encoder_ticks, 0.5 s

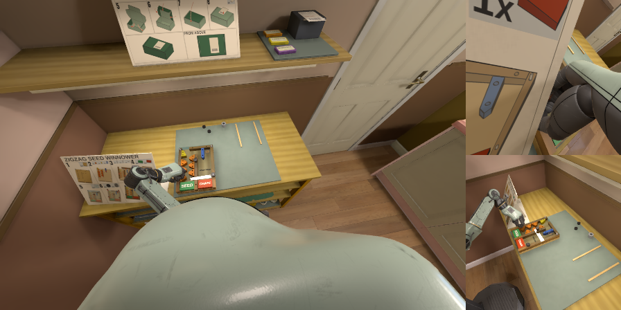R joints -32 14 95 -39 -107 83, 553 146 77, 1 0 -100, 44 -90 0, 13, tips 16 39 148, 31 70 149, 7 73 150, -14 52 67. Torso joints 749. Base. Head -20 57. Camera 97 -23 876, 51 -19 -84, -34 -94 0
1686,2202,3124,1603,829,2997,13,16,39,148,31,70,149,7,73,150,-14,52,67,749,0,0,2048,1820,2693

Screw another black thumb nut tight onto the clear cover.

1686,2206,3118,1602,819,3003,14,15,39,148,31,71,149,7,73,150,-14,52,67,749,0,0,2048,1820,2693
